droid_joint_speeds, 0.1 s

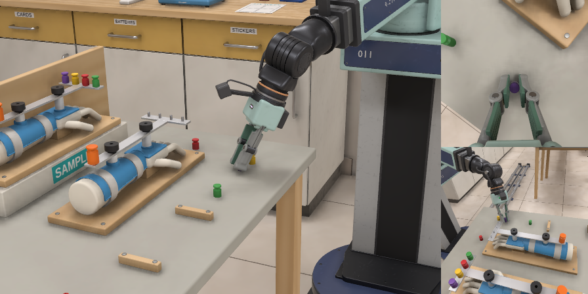R joints 16 78 14 14 -17 -58 -139, 572 -206 7, 27 -34 -90, -77 -64 1, 14. Torso joints 615. Camera 1678 291 516, -84 -41 -37, -43 90 -2

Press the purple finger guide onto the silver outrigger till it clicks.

[0.04, 0.29, -0.004, -0.003, 0.03, -0.29, -0.04, 1.00, 0.000]
